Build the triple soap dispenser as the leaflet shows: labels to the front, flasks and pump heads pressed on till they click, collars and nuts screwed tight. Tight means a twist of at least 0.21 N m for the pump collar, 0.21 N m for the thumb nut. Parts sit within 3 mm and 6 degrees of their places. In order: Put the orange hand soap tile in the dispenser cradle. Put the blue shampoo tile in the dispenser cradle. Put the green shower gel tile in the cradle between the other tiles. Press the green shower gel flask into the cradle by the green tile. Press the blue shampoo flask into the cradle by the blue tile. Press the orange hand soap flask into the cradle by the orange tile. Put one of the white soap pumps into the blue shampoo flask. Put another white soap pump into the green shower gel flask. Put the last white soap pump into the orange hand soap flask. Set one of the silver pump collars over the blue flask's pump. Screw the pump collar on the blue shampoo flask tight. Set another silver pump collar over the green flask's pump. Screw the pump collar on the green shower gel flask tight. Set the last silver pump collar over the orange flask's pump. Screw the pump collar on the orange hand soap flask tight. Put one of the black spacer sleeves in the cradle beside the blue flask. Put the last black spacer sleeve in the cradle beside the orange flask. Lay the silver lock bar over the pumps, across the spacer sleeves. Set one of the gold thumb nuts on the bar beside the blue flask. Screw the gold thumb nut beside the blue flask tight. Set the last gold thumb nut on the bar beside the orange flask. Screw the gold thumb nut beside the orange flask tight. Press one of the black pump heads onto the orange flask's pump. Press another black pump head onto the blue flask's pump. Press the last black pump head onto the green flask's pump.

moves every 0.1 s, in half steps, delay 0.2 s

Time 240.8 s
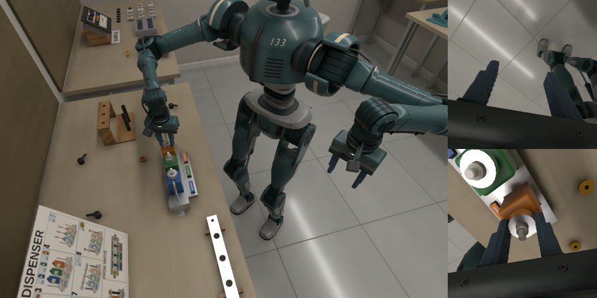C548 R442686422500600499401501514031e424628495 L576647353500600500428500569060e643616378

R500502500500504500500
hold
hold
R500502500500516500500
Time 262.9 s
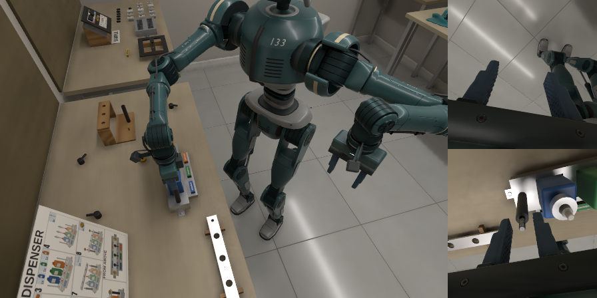C548 R455676373502600499473502596032e446621448 L576647353500600500428500569060e643616378

R447440582
R433472602
R428498611
R427512613502500501500
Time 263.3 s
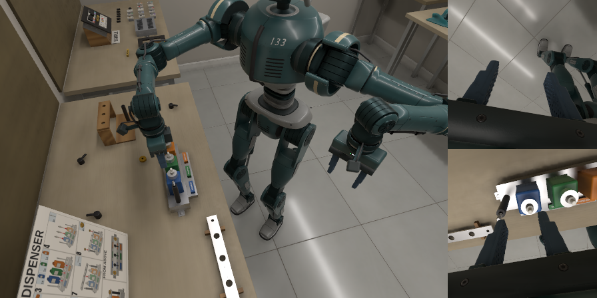C548 R444662389502600498473502596040e433616463 L576647353500600500428499569060e643616378

R429520614e459506613
R427520613e469502616
R428520611e480504613
R428520611e489500609
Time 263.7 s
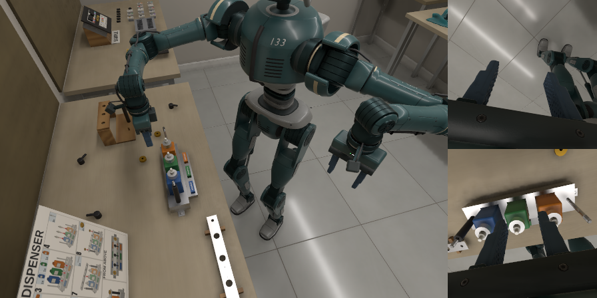C548 R429665413501600498473502596040e423618488 L576647353500600500428499569060e643616378

R428520611
R430520612
R428518611
R428518611
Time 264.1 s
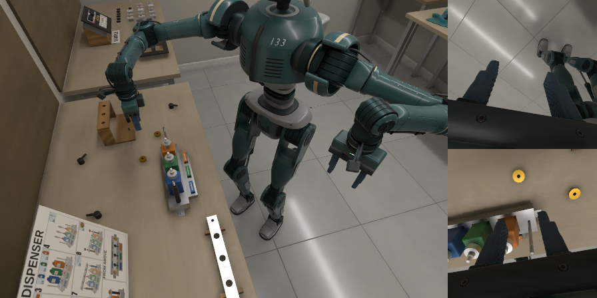C548 R413669437501600499473502596040e422618511 L576647353500600500428499569060e643616378

R429520609
R429520609
R429522609
R429524609
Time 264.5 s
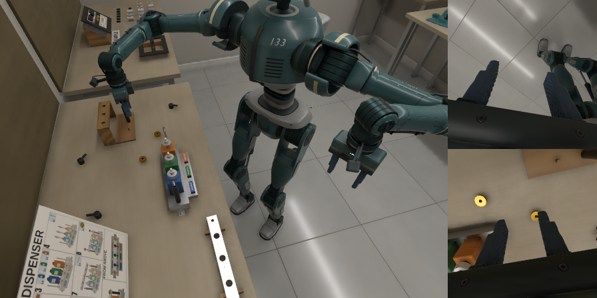C548 R398673461501600499473501596040e427616530 L576647353500600500428499569060e643616378

R435530603
R443534589
R460536562
R478532536
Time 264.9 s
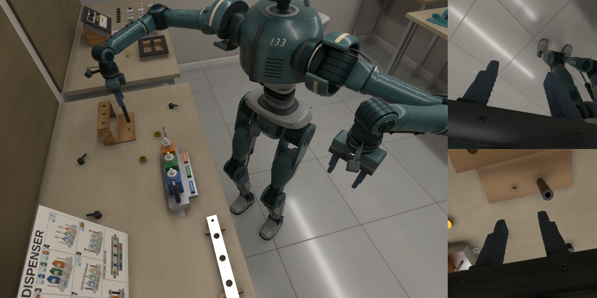C548 R383680483500600499473501596040e431615540 L576647353500600500428500569060e643616378

R492520514
R498508503
hold
hold
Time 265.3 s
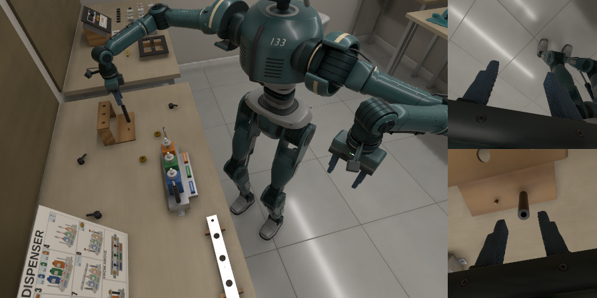C548 R380684488500600499473501596040e431615540 L576647353500600500428500569060e643616378

hold
hold
R501498498
R502498497
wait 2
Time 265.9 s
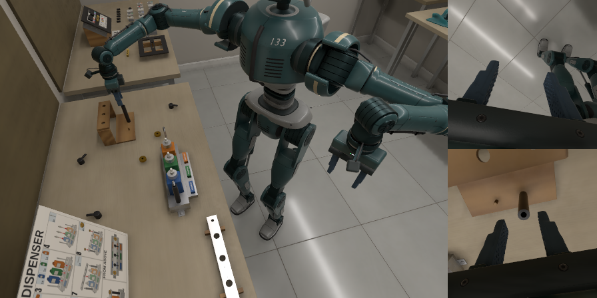C548 R381684487500600499473501596040e431615540 L576647353500600500428500569060e643616378

hold
R500516500e496494495
R501530503e497500496
R501538503
R501542503
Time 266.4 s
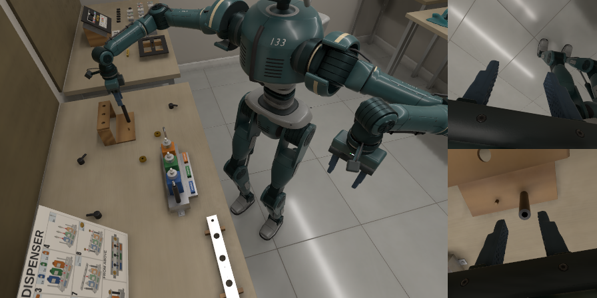C548 R381686487500600499473501596040e431615540 L576647353500600500428500569060e643616378

R502538501
R502532501
R500518500
hold
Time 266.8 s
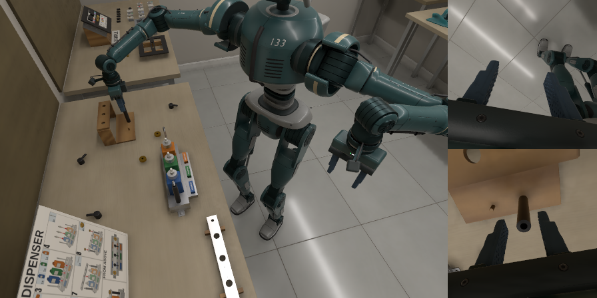C548 R381694488500600499473501596040e431617539 L576647353500600500428500569060e643616378

hold
R500498500502500501474
hold
R501500498500500500500
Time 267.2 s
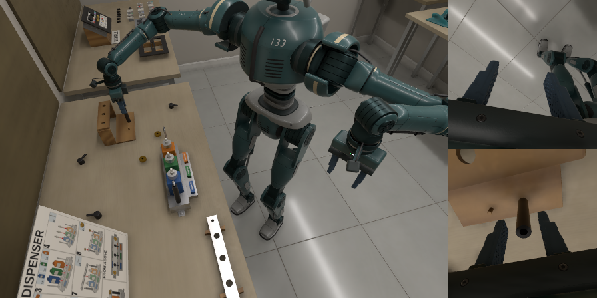C548 R381696488500600500473500596039e431618538 L576647353500600500428500569060e643616378

hold
hold
hold
hold
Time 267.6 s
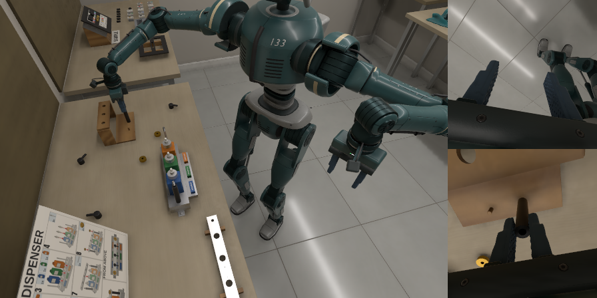C548 R381696488500600500473500596017e430618538 L576647353500600500428500569060e643616378

hold
R500478500
R502454497
R516428484
R538416466
R561414445
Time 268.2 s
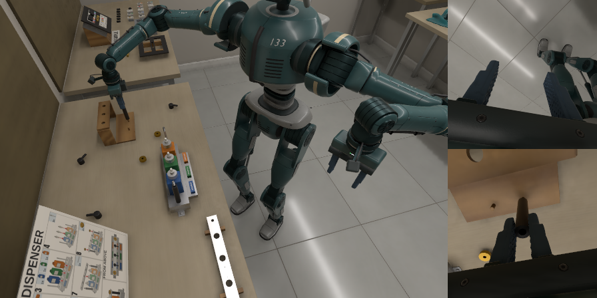C548 R382687486500600500473500596017e431615540 L576647353500600500428500569060e643616378

R580424428
R588432417
R592438414
R593442412e476496452
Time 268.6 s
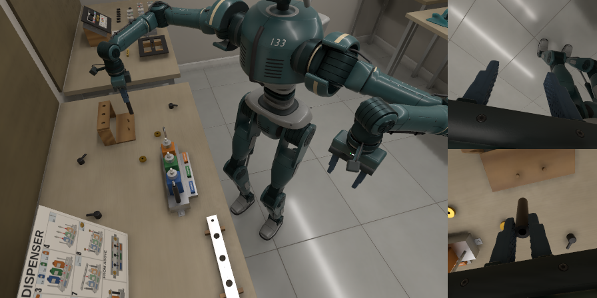C548 R398670472499600500473500596017e430613539 L576647353500600500428500569060e643616378

R594442415e474494444
R594442415500500500500e472494427
R592446414
R592452414
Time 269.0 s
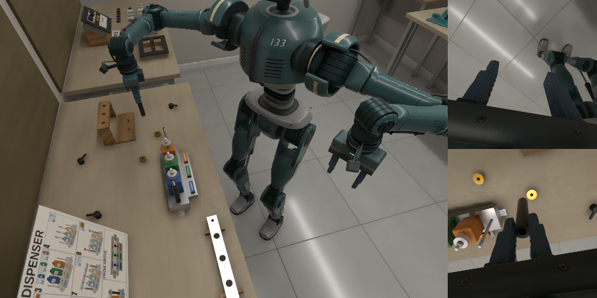C548 R418658454500600500473500596017e425612527 L576647353500600500428500569060e643616378

R585466422
R563486441500500500500
R538506466
R518510485
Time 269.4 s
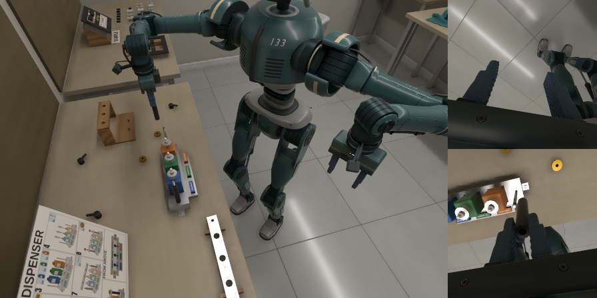C548 R436650437500600500473500596017e421612509 L576647353500600500428500569060e643616378

R505506496
hold
hold
R500500500
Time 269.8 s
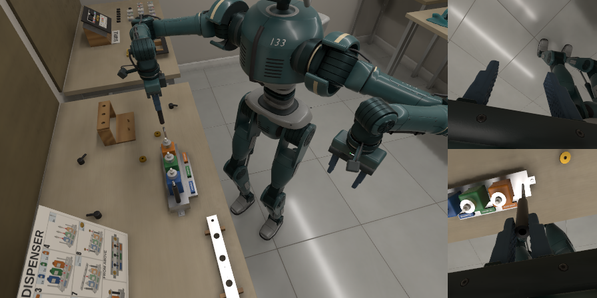C548 R438652435500600500473500596017e421613506 L576647353500600500428500569060e643616378

hold
R500506500
R499518502498500499500
R498526503
R500528504498500499500
R501526503
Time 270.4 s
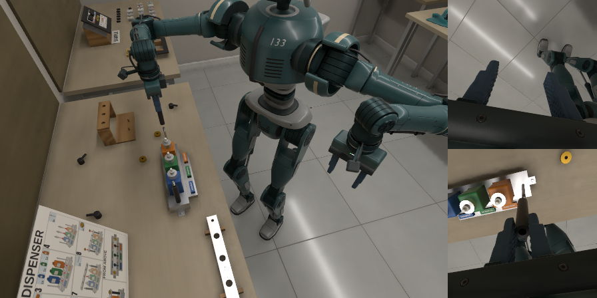C548 R438654436500600499473501596017e422614507 L576647353500600500428500569060e643616378

R499522502
R500514500
R500508500
hold
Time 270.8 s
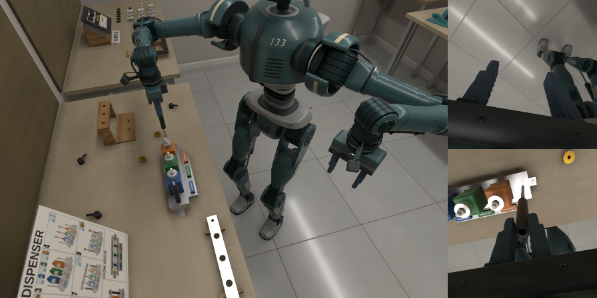C548 R438659436501600499473501596017e422616509 L576647353500600500428500569060e643616378

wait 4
R500498500
R499498502
hold
R500500500
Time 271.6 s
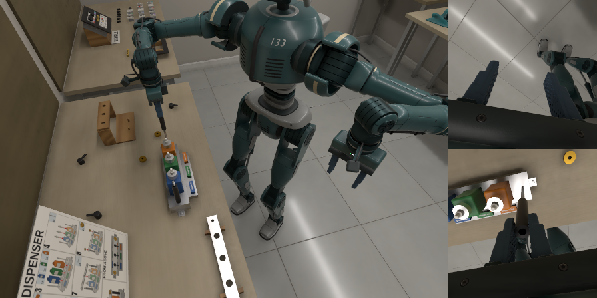C548 R438660436501600499473501596017e422616509 L576647353500600500428500569060e643616378

hold
R500504500
R500520500
R500540500
R500558500e502514508
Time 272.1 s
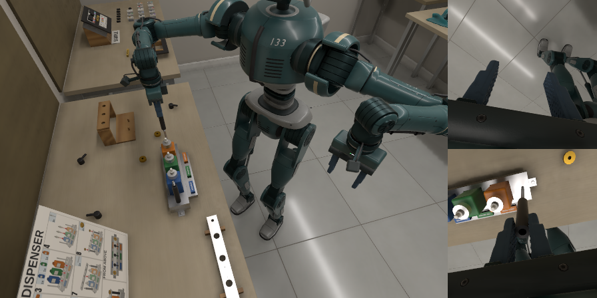C548 R438660436501600499473502596017e422617509 L576647353500600500428500569060e643616378

R500570500
R500574500
R500572500
R500562500
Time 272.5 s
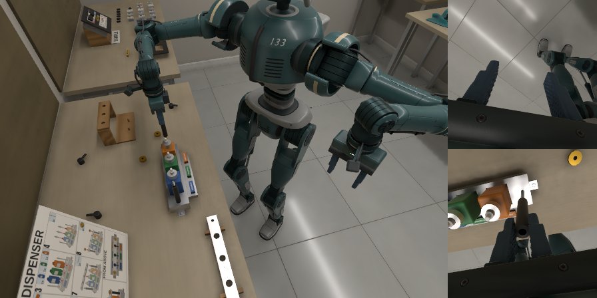C548 R438673436501600499473501596017e423621510 L576647353500600500428500569060e643616378

R500552500
R500538500
R500526500
R500512500
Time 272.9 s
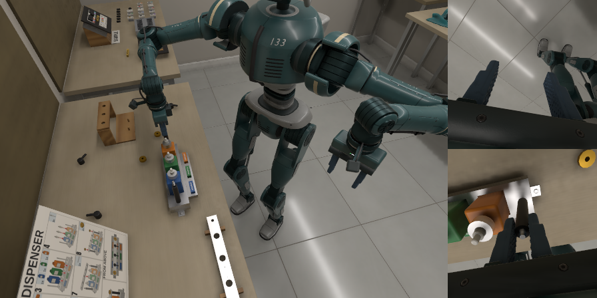C548 R438686436501600499473501596017e424626510 L576647353500600500428500569060e643616378

R500504500
hold
hold
R500504500500500500511
hold
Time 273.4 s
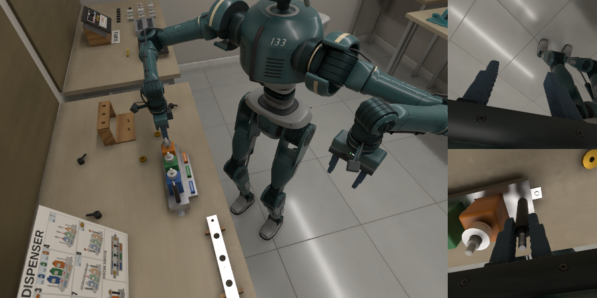C548 R438688436501600499473501596017e424627510 L576647353500600500428500569060e643616378

hold
hold
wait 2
R500482500 L484510496500494500500
R500460500 L467524489500488500500
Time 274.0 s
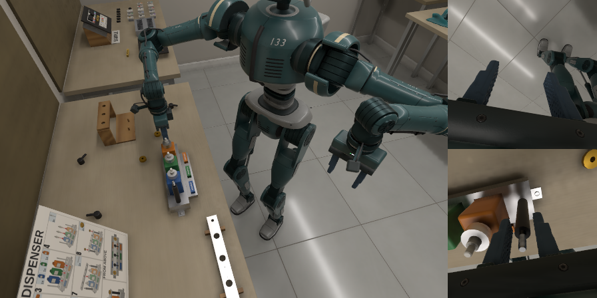C548 R438689436501600499473501596028e424627510 L576647353500600500428500569060e643616378

R498438499 L443540479500480500500
R497426505 L422554472500472500500
R494420531500496500500 L408564469500466500500
R492422562500490500500 L398570465500462500500
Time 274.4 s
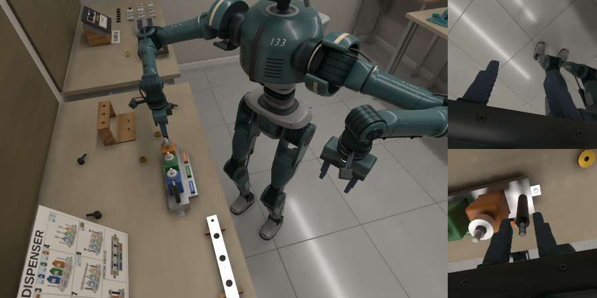C548 R438679436500600498473502596028e423623511 L567654350500600500421500561060e637609369

R488432590501478498500 L395570466500462500500
R486444607501466498500 L396572464499462502500e391472436
R485452616501464498500 L396572464499462502500e384478446
R485456620503468499500 L394570463499462502500
